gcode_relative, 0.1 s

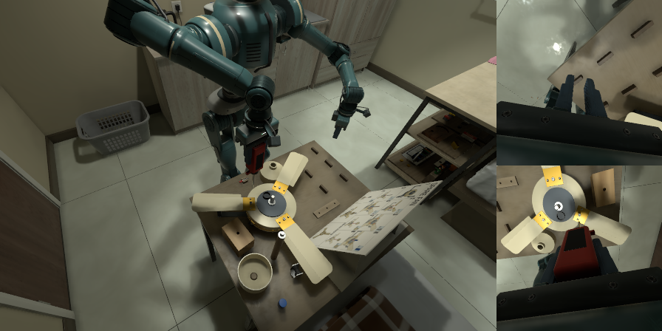R 398 -348 1111, 1 -1 -100, -17 -98 1, 42. L 461 171 903, 0 1 -100, 34 -94 -1, 18. Base. Camera 673 -706 1607, -41 49 -77, 74 67 4

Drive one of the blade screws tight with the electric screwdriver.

T1 G91 G1 X0.0 Y0.0 Z0.0 A0.0 B0.0 C0.0 S31.8
